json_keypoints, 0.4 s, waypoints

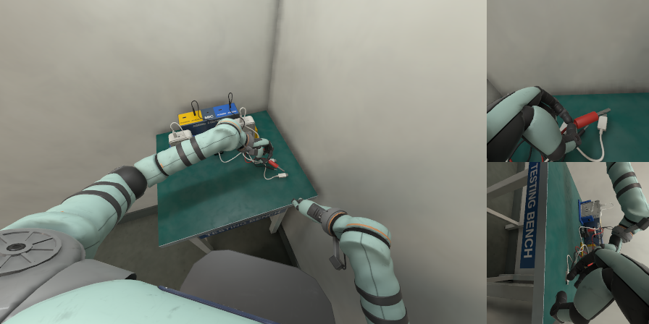R 354 -110 861, 49 -12 -86, 36 93 7, 12, tips 15 22 91, 15 57 92, 5 36 62. L 494 31 873, -20 -42 -89, -91 41 2, 0, tips 15 -31 91, 16 -45 91, 5 -38 52. Base. Head 14 49. Camera 121 18 1380, 56 16 -81, 24 -97 -2
{"right": {"points": [294.2, -94.9, 964.7, 347.8, -124.5, 860.3, 359.2, -95.1, 862.6], "thumb": [14.7, 22.2, 91.0], "index": [14.5, 56.6, 91.8], "middle": [5.5, 36.4, 62.4]}, "left": {"points": [518.4, 80.6, 979.4, 484.9, 34.6, 873.3, 503.1, 26.5, 873.0], "thumb": [15.1, -31.2, 91.1], "index": [15.8, -44.8, 91.4], "middle": [5.3, -37.6, 52.1]}, "base": [0.0, 0.0, 0.000], "head": [0.239, 0.850]}

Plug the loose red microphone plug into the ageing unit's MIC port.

{"right": {"points": [294.1, -94.9, 964.3, 347.7, -124.5, 859.9, 359.1, -95.1, 862.2], "thumb": [14.7, 22.0, 91.0], "index": [14.6, 56.3, 91.7], "middle": [4.7, 36.5, 62.6]}, "left": {"points": [567.5, 141.9, 1062.0, 571.6, 193.3, 953.2, 589.6, 184.8, 951.6], "thumb": [17.1, -48.2, 80.1], "index": [19.1, -30.7, 81.4], "middle": [5.3, -37.6, 53.1]}, "base": [0.0, -0.1, 0.000]}
